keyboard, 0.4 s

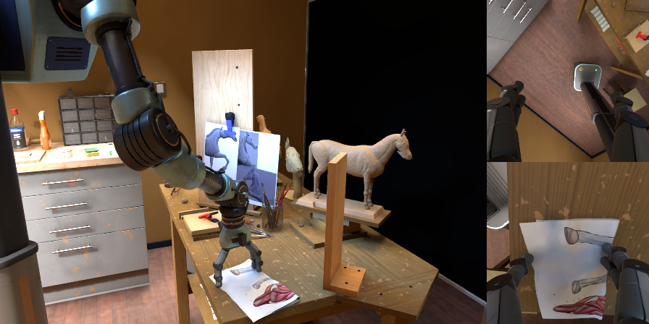R -21 552 917, 7 100 4, 83 -8 55, 105, tips 0 -62 147, 12 60 149, -12 59 149. L -688 -24 1292, 0 100 0, 90 0 -43, 126, tips 0 75 145, 12 -74 147, -12 -74 147. Camera 1353, 0 25 97, 100 1 0

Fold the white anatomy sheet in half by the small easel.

R> a3 f3 s2 k2 j3 x16 thumb 0 6 -1 index 0 -6 -1 middle 0 -5 -1
